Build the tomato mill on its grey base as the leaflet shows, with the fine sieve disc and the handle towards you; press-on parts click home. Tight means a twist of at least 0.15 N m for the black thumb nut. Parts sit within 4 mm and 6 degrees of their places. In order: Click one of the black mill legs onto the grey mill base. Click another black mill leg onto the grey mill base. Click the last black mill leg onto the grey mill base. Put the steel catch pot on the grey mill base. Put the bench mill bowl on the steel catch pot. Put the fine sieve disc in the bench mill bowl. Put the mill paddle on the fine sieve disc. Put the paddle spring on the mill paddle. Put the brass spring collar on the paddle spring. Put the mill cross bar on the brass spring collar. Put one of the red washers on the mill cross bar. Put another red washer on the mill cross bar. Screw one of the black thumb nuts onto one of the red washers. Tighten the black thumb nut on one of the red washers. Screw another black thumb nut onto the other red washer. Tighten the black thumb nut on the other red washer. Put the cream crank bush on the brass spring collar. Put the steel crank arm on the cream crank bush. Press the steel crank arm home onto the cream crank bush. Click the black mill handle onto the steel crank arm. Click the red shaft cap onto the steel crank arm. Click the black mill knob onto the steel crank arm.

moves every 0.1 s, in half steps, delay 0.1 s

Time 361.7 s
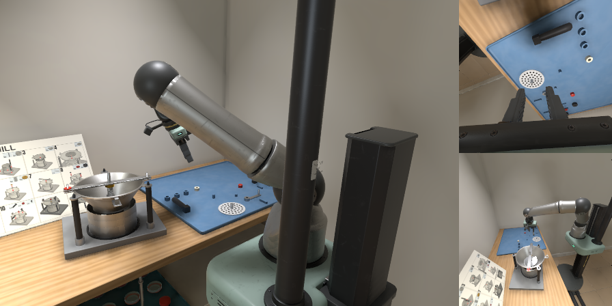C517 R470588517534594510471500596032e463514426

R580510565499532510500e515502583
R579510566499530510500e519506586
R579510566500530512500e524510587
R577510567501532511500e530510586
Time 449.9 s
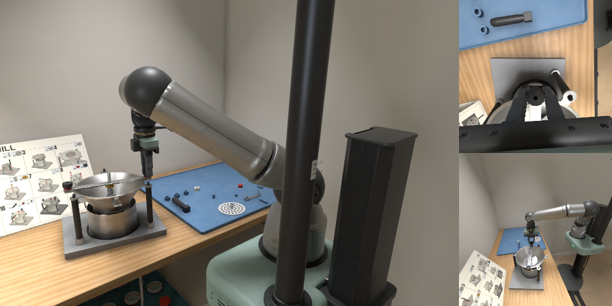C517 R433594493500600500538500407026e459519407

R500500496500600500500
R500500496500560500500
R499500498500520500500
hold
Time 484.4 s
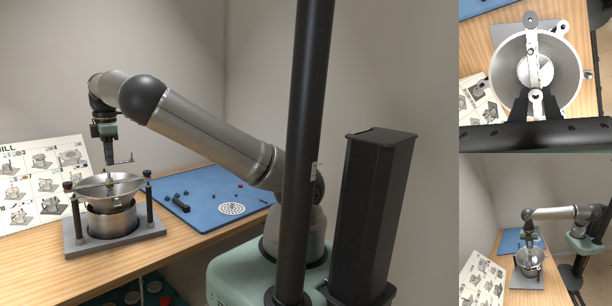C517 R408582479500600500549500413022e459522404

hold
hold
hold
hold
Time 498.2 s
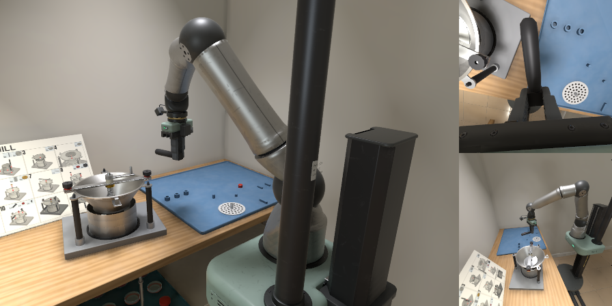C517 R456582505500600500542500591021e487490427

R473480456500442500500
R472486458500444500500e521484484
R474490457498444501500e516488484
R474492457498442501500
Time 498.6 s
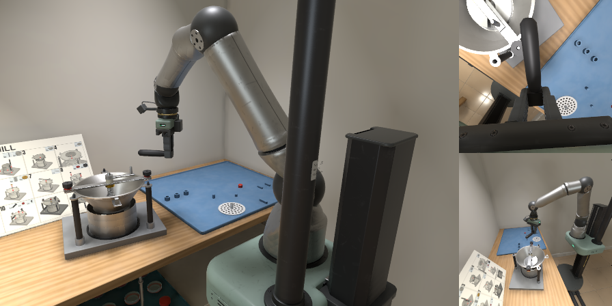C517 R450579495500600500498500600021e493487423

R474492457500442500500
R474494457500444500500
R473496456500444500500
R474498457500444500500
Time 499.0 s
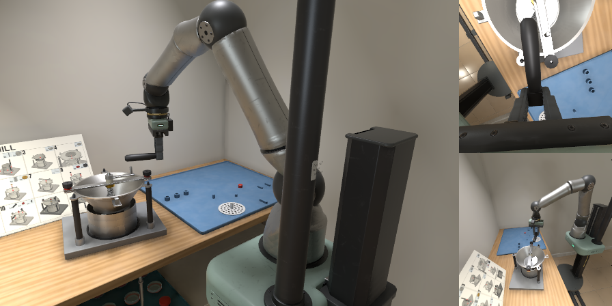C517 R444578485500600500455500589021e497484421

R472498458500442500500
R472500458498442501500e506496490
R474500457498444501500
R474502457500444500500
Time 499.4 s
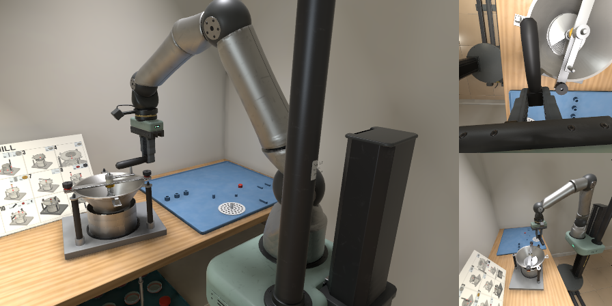C517 R437578476500600499420500560021e499483420

R475504459501442502500
R474506457500442500500
R474506457500442500500
R474510457498444501500
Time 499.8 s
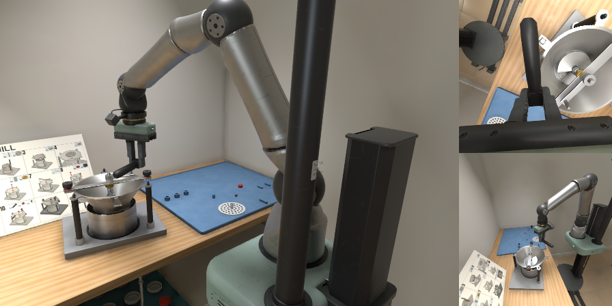C517 R431579466500600500402500519021e499483419

R474512457498444501500e491504492
R474518457500442500500
R474524457500444500500
R476536461500448500500
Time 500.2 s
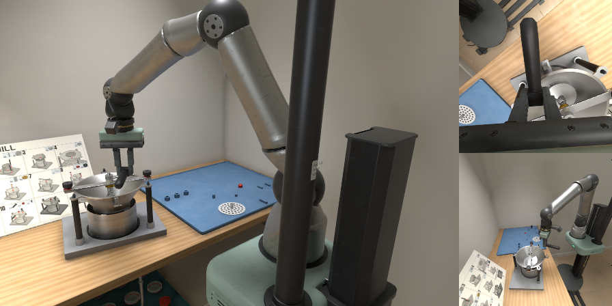C517 R426583457500600500403500475021e496484418

R479544466499456503500
R485546478498472501500
R494540490500486500500
R498524497500494500500
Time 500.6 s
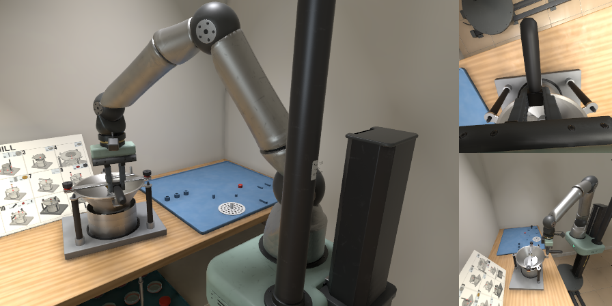C517 R422593452500600500412500453021e492487418

hold
hold
hold
R500500500
R500504500
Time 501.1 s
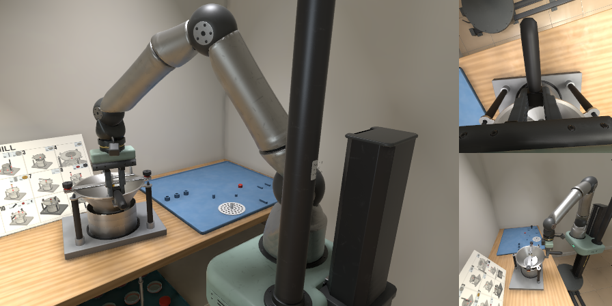C517 R422594451500600499412500452021e491487418

R500510500
R500510500
R500510500
R500510500
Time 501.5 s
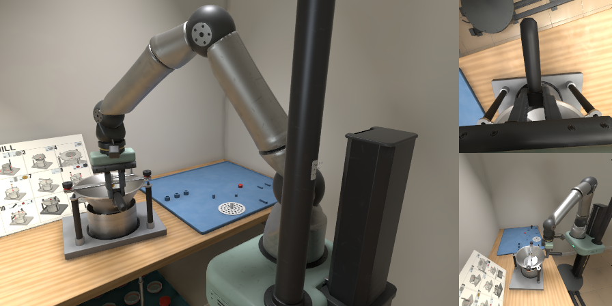C517 R422596451500600499412500452021e490488419

R500510500
R500510500
R502510499
R502510499
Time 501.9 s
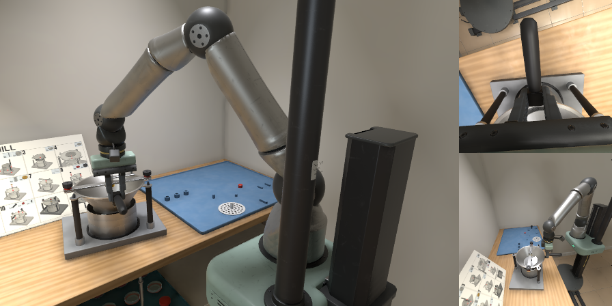C517 R422598451500600499412500452021e489488419

R500510500
R500510500
R500510500
R500510500
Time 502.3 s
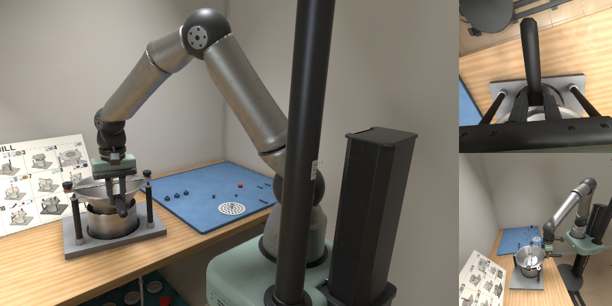C517 R422600452500600499412500452021e488489419

R500512500e492506493
R500516500
R502520499
R502518499
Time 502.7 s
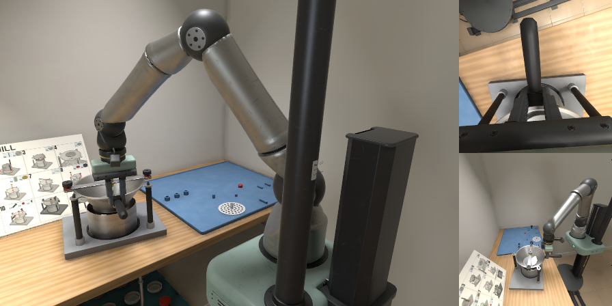C517 R422601452499600500412500452021e488489418

hold
hold
R502510499
R502506499
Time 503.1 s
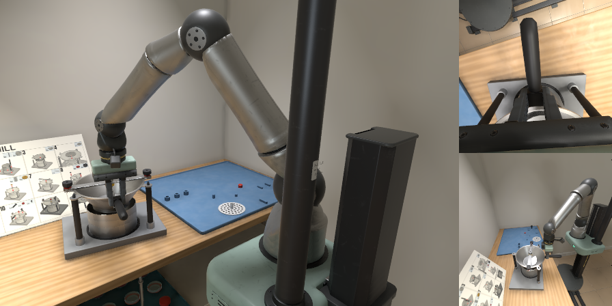C517 R422601452499600500412500452021e488489418

R502502499
R502500499
hold
R500502500503500501513
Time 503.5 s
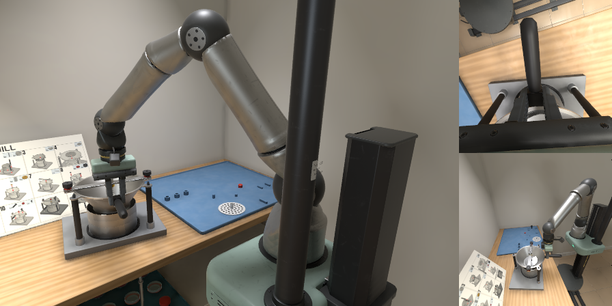C517 R422600451500600499412500452021e488489418

hold
hold
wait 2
R500500500
hold
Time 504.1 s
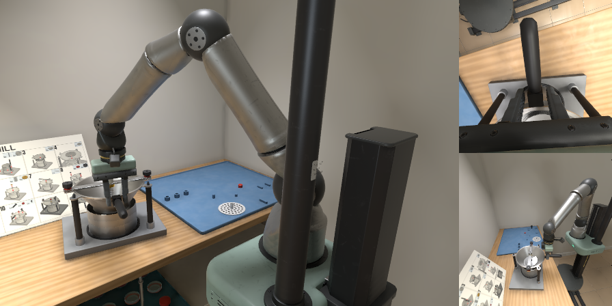C517 R422601451500600500412500452034e488489418

hold
R501476502
R505450504
R516432521500508500500
R529428539500516500500
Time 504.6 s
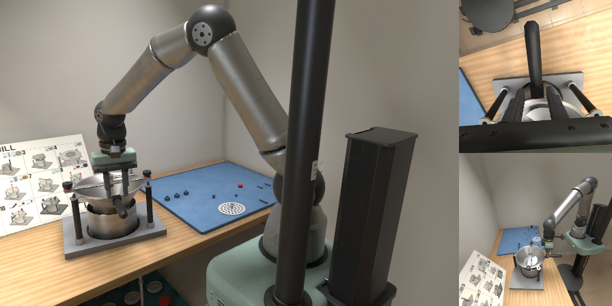C517 R424591453500600500411500454034e493486418

R544442562500524500500
R557464576500530500503e529486515
R561486583499534498500e519492517
R562500585499534498500e510498522
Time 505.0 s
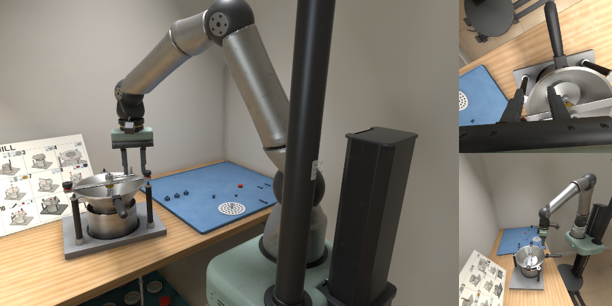C517 R436582469500600500403500475037e501482422

R563510586500534500500e505500525
R563516584500534500500e499502526
R563522584500534500500e493508529
R562526585502534499500e488512532
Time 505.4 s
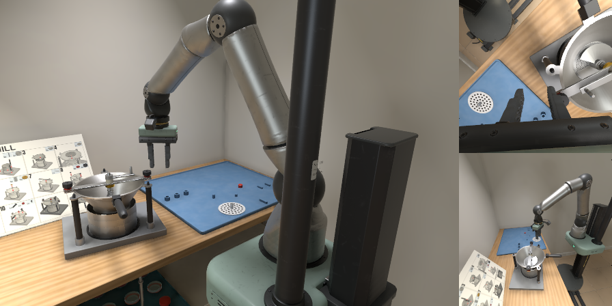C517 R450586488500600499400500501037e501483428

R562526585502534499500e486514536
R561526583500532500500e484516541
R561528583500532500500e482520545
R561528583500534500500e481522548
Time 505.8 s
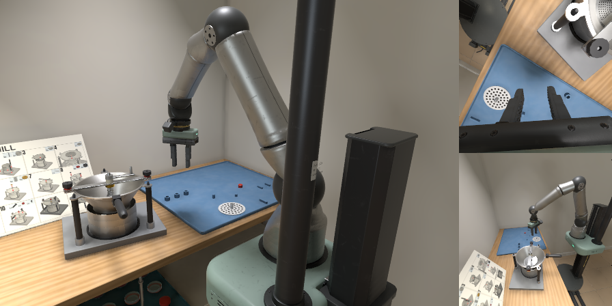C517 R464592507500600499404500527037e497487437

R561528583500534500500e483526551
R562528585502534499500e486528556
R562528582502532499500e489530557
R562526582501532502500e491534560
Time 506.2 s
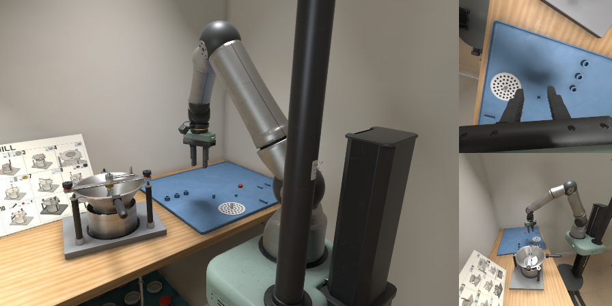C517 R477598526500600499414501551037e494493450

R562526585501534502500
R561528583502534499500
R561528583502532499500
R561526583500532500500
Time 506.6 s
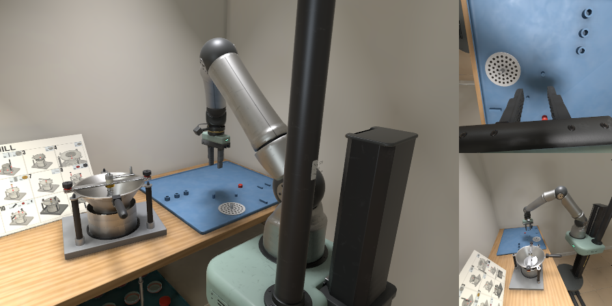C517 R491604545500600500430500571037e493503465

R562528582500534500500e509554568
R562528582502534499500e511560568
R561530583502532499500e521562569
R560534581501532502500e528564569
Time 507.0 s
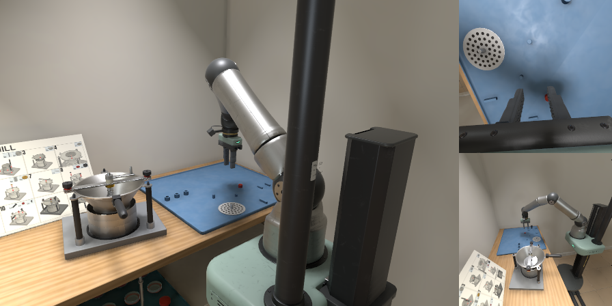C517 R505610563500600500451501587037e497516481

R553546573501530502500
R544554558502524499500
R526552534502514499500
R507542512
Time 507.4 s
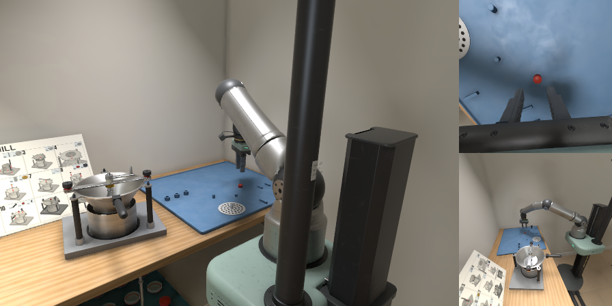C517 R515621576500600500467501594037e502529493

R499524503
R500508500
R502500499500500500500
R499500498
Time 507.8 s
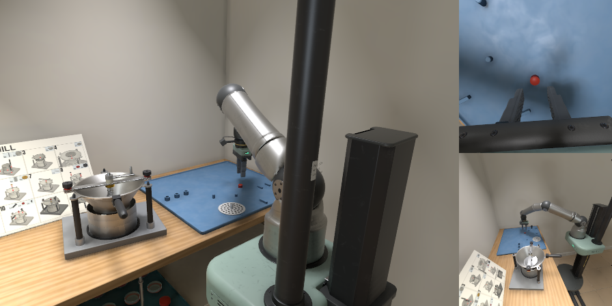C517 R515624576500600500467500595037e503531494

hold
hold
R499506498
R499514498
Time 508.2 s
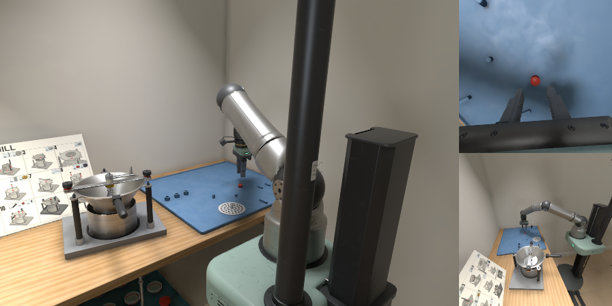C517 R515625576500600500467500595037e502531494

R497534499
R500548500
R500548500e493528508
R499540498
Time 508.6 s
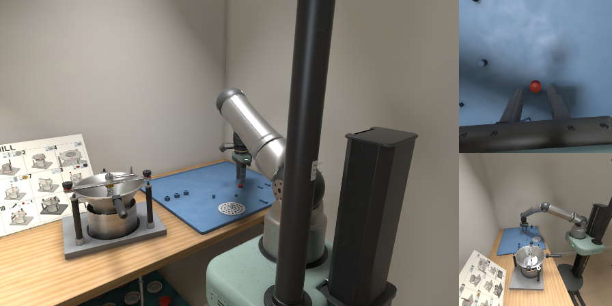C517 R515634576500600500467500595037e502536496

R498530501
R500522500
R500510500
hold
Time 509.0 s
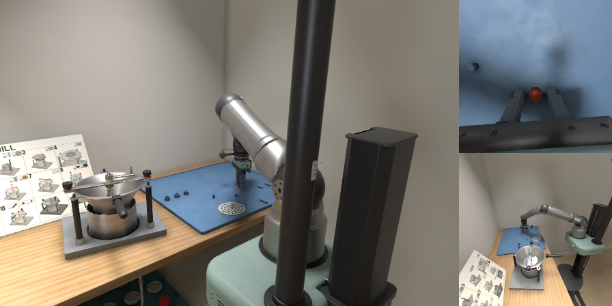C517 R514639576500600500467500595037e502539497

R500500500500500500463
R500500500
hold
hold
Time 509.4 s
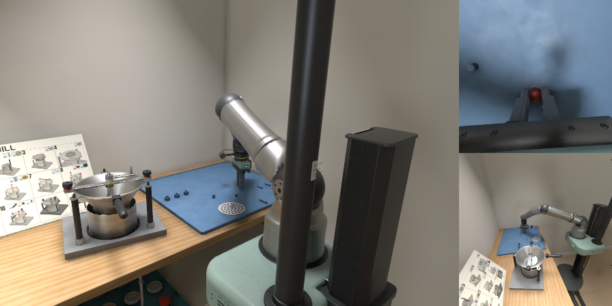C517 R514639576500600500467500595019e502539497

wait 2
R498478497
R491456492
R477436479
R461430464
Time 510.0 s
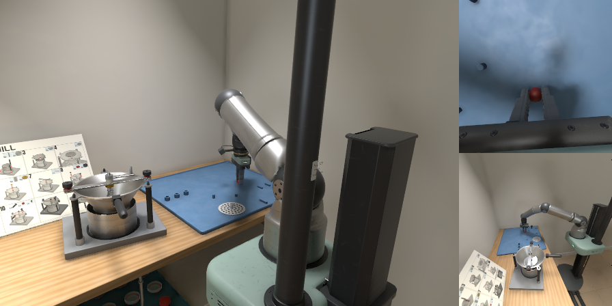C517 R512630573500600500467500595019e500532493

R448432453e463442447
R440440447e458448441
R434450441e461450439
R432456437e467452438
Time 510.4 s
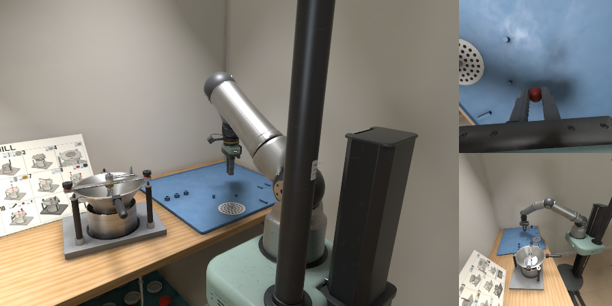C517 R499617562500600500467500595019e492519480

R430460437e469458437
R430462437e471462436
R431464436e473464437
R430464437e478468437
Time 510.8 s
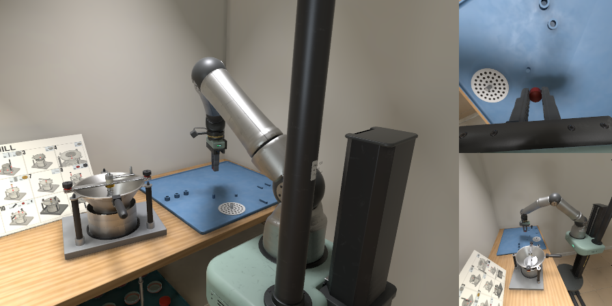C517 R483608547500600500467500595019e485510466

R430464437e481470437
R429464435e483472438
R429466435500502500500e487476441
R430466437e488478442
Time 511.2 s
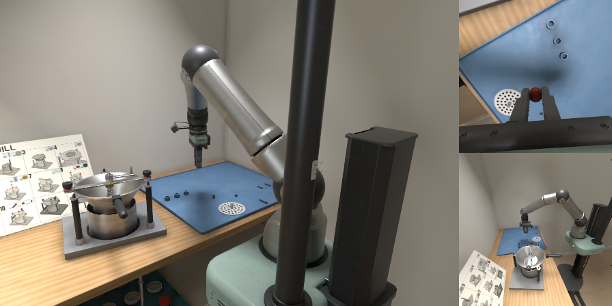C517 R467600533500600500468500595019e482503451

R430464437e489480444
R430464437e493484447
R430464437e494486448
R430464437e494488453
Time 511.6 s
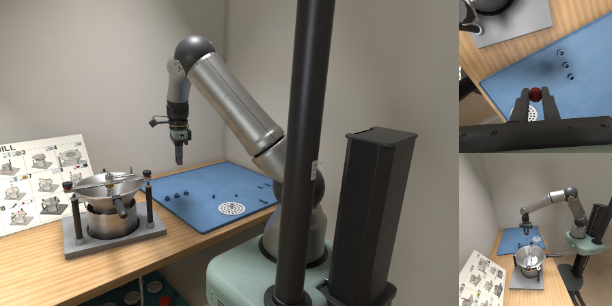C517 R451592518500600501468499595019e480499439

R429464435e495492455
R429464435e494494457
R430466437e493496460
R430466437e493498463
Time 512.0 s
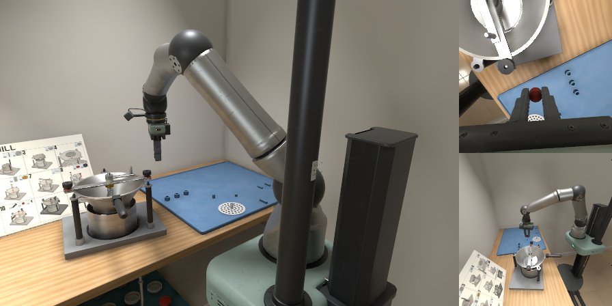C517 R435584504500600500468500595019e479498429

R429466435e492502465
R429468435e489506469
R426478434e484510472
R426490434e481514474
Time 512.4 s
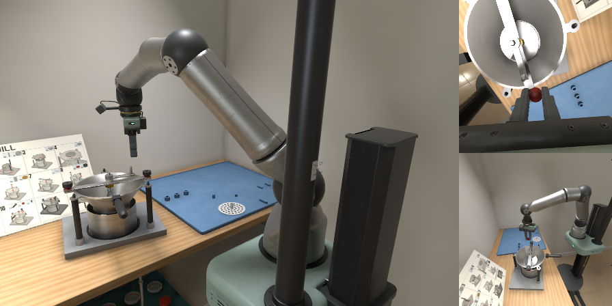C517 R419577489500600500468500595019e476499421

R437510441e478520478
R450528452e477524483
R468536472e481520490
R487536489e486512496
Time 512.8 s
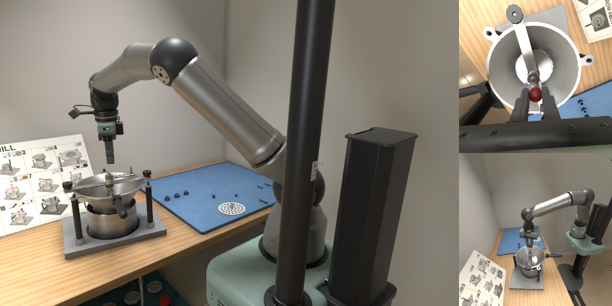C517 R408582479500600500468500595019e471504417

R496522498
hold
hold
hold
hold
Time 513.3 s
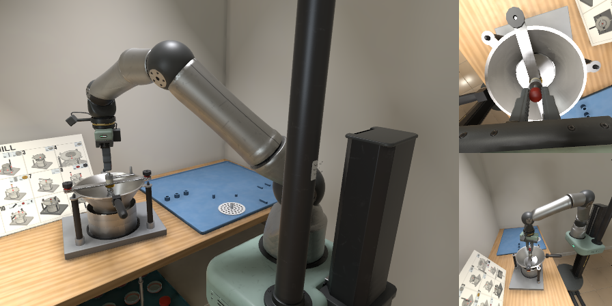C517 R407584478500600500468500595019e470504417

hold
R500502500
R500508500
R498512501
R498512501
R500510500
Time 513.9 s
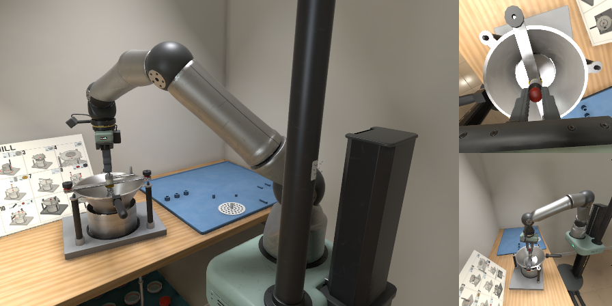C517 R407586478500600500468500595019e470505417

R500510500
R500512500
R500512500
R500510500
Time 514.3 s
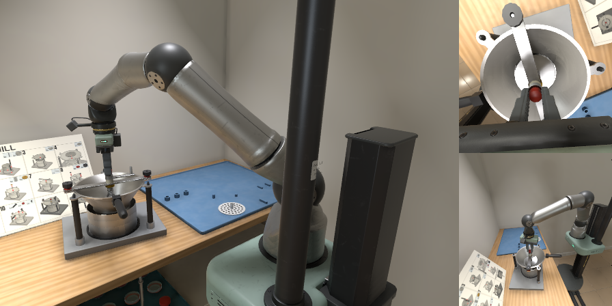C517 R407589478500600500468500595019e469506417

R500510500
R500514500
hold
hold
R500506500
